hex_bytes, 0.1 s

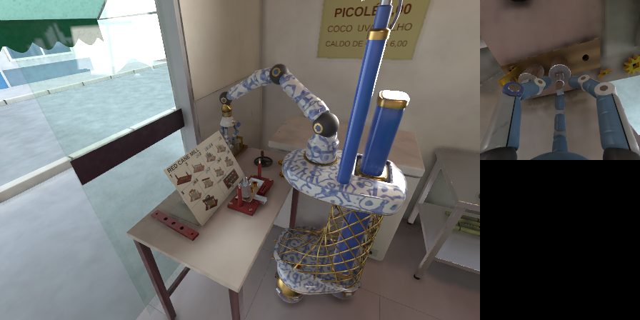R -96 623 1267, 0 100 0, -95 0 -30, 32, tips 0 -24 147, 21 12 146, -21 12 146. Base. Camera 772, -2 53 85, 100 4 0

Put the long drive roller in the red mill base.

80B7F984A800800800C67800800800800800800800800800800800800
